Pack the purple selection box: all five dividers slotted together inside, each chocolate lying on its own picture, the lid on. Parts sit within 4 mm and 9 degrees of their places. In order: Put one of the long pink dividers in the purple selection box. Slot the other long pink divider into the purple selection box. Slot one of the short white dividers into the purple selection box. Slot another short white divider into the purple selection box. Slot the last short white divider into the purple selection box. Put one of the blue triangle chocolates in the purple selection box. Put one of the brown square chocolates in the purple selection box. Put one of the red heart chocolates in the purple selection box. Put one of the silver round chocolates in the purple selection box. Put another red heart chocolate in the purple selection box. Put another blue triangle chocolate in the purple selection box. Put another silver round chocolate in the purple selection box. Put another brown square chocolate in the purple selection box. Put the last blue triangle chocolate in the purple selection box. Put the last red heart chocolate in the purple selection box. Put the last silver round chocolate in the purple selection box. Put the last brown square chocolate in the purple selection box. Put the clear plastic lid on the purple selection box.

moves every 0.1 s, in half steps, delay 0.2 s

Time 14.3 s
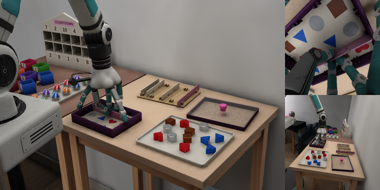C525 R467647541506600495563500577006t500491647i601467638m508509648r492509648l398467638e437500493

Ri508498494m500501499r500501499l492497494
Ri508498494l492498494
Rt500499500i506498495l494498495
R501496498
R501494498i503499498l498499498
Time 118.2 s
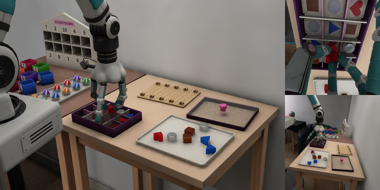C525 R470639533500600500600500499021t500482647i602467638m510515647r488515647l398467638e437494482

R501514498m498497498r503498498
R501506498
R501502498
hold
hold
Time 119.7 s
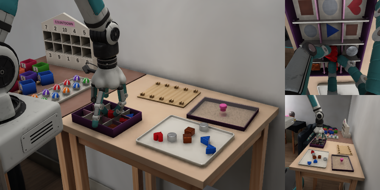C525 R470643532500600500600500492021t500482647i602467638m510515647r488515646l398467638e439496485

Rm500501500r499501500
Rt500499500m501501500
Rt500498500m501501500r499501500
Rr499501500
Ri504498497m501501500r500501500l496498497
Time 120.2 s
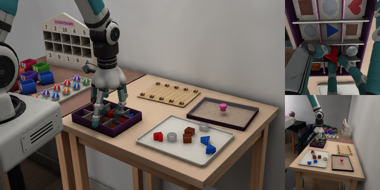C525 R470643532500600500600500492024t500481647i602467638m511516647r488516647l398467638e439496485

Ri507497494l493497494
Ri508497493l492497493
Ri507498494l493498494
hold
Rl497499498
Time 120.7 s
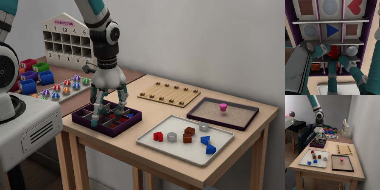C525 R470643532500600500600500492027t500479647i608465633m512517647r487517647l392465633e439496485

R501490498
R501476498502500501500
R508468517507500499500i501500499
R523470547514500493500
R533480571519500491500
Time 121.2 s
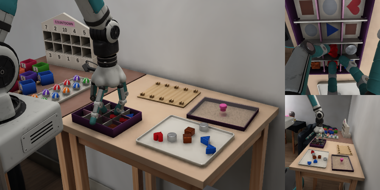C525 R470641533500600500600500492027t500479647i612464630m512517647r487517647l387463629e438495483

R537492581520500493500
R537498577520500493500
R531502565518500493500
R520508545514500493500
R510516522509500495500
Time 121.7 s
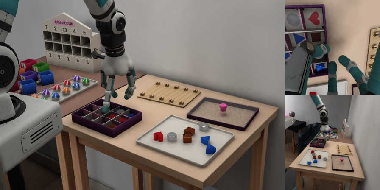C525 R479637552506598516600495492027t500479647i613464629m512517647r487517647l387463629e439497487

R506516507505500498500
hold
hold
hold
R499506497
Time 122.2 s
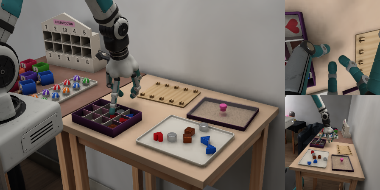C525 R482640559510597523599492491027t500479647i613464629m512517647r487518647l387463629e441500490

R498512499
R500510500
R501506498
R499502497l499500499
Rl499500499
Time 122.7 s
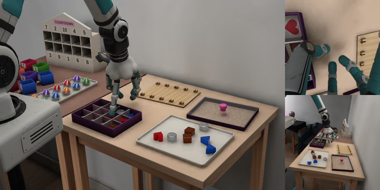C525 R482642559510597524599492491027t500479647i613464629m512517647r487518647l387463629e442501492

R496498498l499500499
R496498500
hold
R498500499
hold
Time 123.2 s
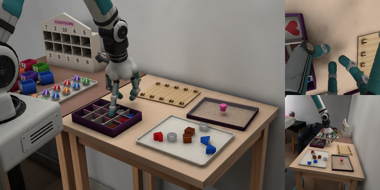C525 R481642559510597523599492491027t500479647i613464629m512517647r487518647l387463629e442501492

Rl500500499
R501494498
R501488498
R504478495497500503500
R509474489489500506500
R525482472476498509500
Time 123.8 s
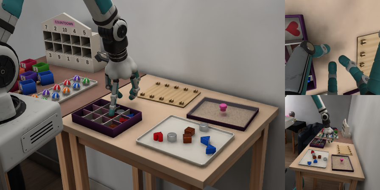C525 R481641559510597523599492491027t500479647i613464629m512517647r487518647l390465632e441500491

R540494458468498513500
R536502461474500510500l496498496
R523506471484500506500
R512504483
hold
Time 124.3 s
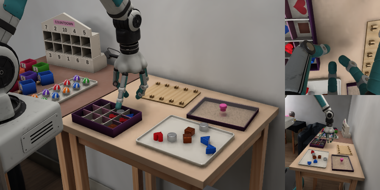C525 R488638551501600503600499493027t500479647i613464629m512517647r487518647l390465632e445502492

hold
hold
hold
R513494480500502500500t500499500m501501500
R529492458500504500500t500497500m502502500r498502500
R549490436500506500500
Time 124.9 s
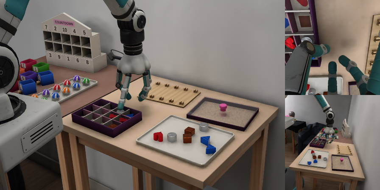C525 R489639549500600500600500493027t500479647i613464629m512517647r487518647l389464631e447503492

R563488418500508500500
R572488405500510500500
R573490401500512500500
R573494401498514499500
R572496403498514499500
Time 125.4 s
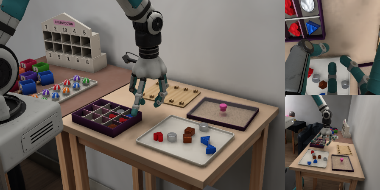C525 R504636531500600501599500487032t500476647i613464629m514519647r486519647l389464631e452500483

R572498403498516499500
R573500401498516499500
R573502401498516499500
R571504406501516498500
R562506416501516498500
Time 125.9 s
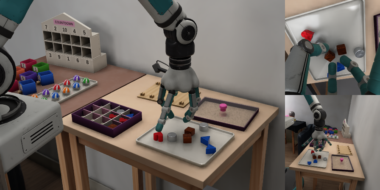C525 R524636504499600500596501473032t500476647i613464629m514519647r485519647l389464631e460501471

R552512431498516499500
R532518455498512499500
R514522478498508499500
R504512491
R501502498
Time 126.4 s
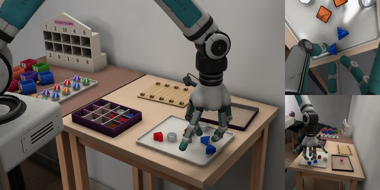C525 R540639483499600501591501459032t500476647i613464629m514519647r485519647l389464631e470505463

hold
hold
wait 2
R496498500
hold
hold
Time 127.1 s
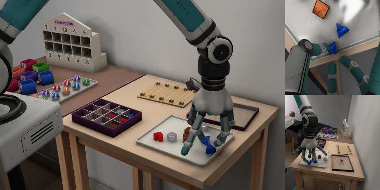C525 R541641482500600500591500458032t500476647i613464629m514519647r485519647l389464631e471506463

hold
R498510499
R498522499
R498524499
R498518499t500503500m498497500r501499500l498500498
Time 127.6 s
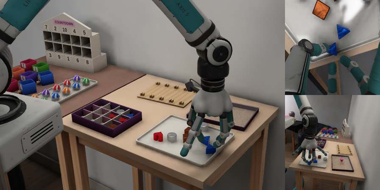C525 R540643483500600500591500458032t500476647i613464629m514519647r485519647l389464631e471507464

R500510500t500506500m496495500r503496500
R498504499m496495499
Rt500506500m496494499r503496500l498499498
Rt500506500m496495500r503496500
Rt500506500m497496500r503496500
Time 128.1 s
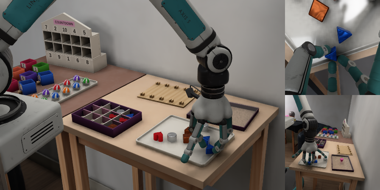C525 R540647483500600500591500458022t500481647i613464629m511515647r488516647l390464631e474509464

Rt500501499m500499499
Rt500504497i498500502m498497497r503497498l499500499
R498500499i497501503l502501502
Ri495501504m497497498r502498498l503501503
Ri494502505
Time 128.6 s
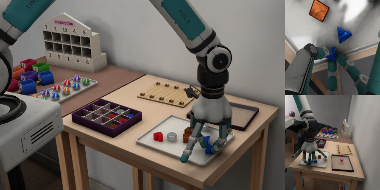C525 R540647483500600500591500458016t500484647i612464630m509512647r490514647l389464631e474509464

Ri494502505l502501502
R498494499
R498486499i496501503l502501501
R496472498500502500500
R490462502500506500500
